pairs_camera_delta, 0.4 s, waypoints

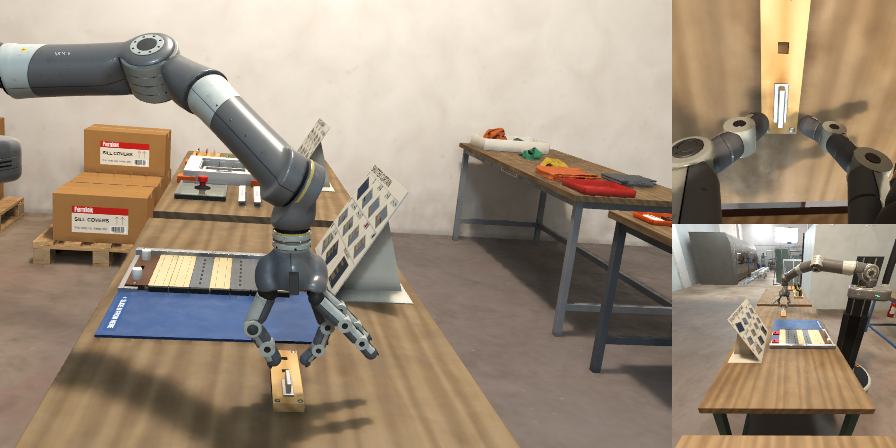R -73 207 1133, -3 97 24, 99 0 12, 29, tips 0 -27 176, 30 125 157, 0 25 178, -30 125 157. Base. Camera 541, 9 -97 -23

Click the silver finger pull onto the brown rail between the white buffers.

position x=-2 y=+35 z=+10 grip=-1 thumb thumb_x=+0 thumb_y=+0 thumb_z=+0 index index_x=+0 index_y=+0 index_z=+0 middle middle_x=+0 middle_y=+0 middle_z=+0 ring ring_x=+0 ring_y=+0 ring_z=+0 | base forward=+0 left=+0 turn_left=+0.0
